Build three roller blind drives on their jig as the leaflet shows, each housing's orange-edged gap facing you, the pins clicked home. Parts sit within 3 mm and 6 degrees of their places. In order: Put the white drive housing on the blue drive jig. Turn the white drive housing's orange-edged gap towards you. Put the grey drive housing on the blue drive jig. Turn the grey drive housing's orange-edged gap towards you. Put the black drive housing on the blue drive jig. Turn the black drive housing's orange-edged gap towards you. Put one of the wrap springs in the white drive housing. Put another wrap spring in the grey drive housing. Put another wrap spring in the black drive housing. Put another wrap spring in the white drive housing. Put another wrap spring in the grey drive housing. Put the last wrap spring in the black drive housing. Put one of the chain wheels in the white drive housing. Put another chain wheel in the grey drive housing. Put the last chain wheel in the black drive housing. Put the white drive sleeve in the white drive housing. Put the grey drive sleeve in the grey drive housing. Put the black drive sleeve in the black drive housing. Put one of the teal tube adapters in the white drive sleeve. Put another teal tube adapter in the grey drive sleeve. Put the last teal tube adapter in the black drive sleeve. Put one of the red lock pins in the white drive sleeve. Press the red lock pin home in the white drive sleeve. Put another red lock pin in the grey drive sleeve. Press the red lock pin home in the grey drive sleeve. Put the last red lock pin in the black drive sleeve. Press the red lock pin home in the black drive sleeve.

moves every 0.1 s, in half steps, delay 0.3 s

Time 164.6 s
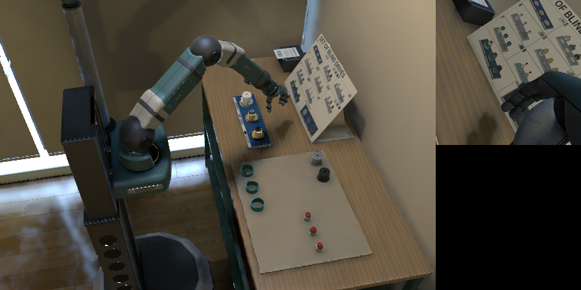C546 R567824608500600500580500561055t515512625i523582626m507582626e496710548

R567506409500518500500
R566508407500518500500
R566512407500518500500
R567516409500518500500
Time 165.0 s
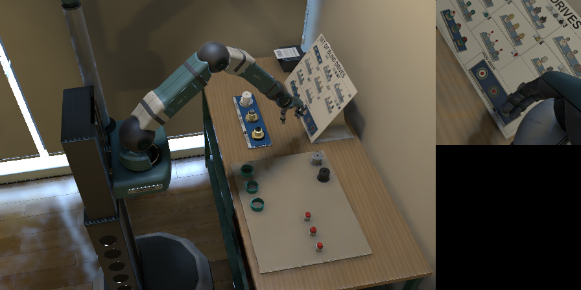C546 R581824589500600500587500549055t515512625i523582626m507582626e502711540

R565524410500518500500
R562532414500516500500
R550540429499512498500
R537544448499508498500
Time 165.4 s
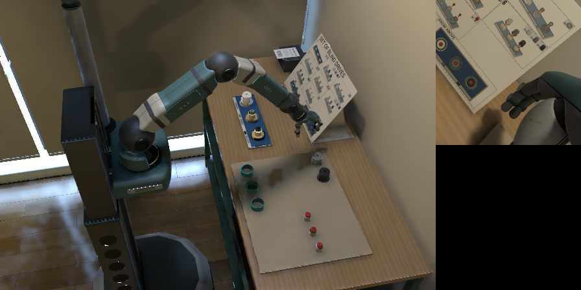C546 R595828571499600500593500537055t515512625i523582626m507582626e509716532

R521538470499506498500
R508528485
R502516495
R501506497500500500500
